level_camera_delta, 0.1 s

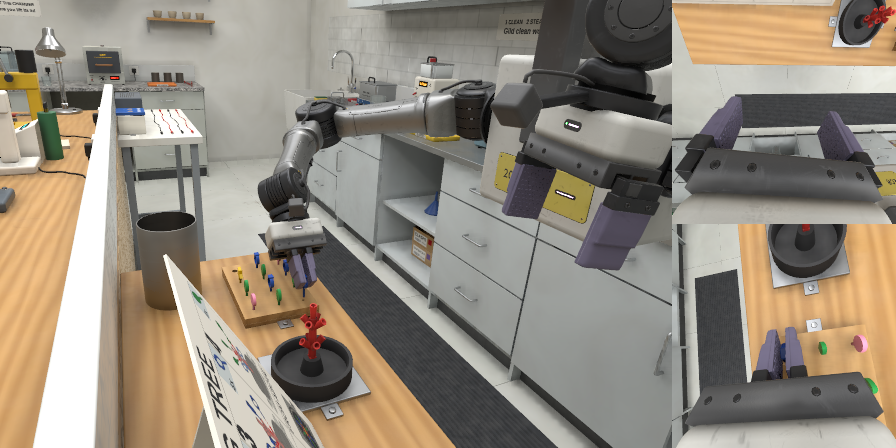R -39 391 721, 28 70 -65, -92 0 -40, 8. L 203 147 384, -17 99 0, -24 -4 97, 94. Camera 1306, 1 37 93, 100 -4 0

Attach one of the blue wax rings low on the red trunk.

R513473476508500503497 L500500500
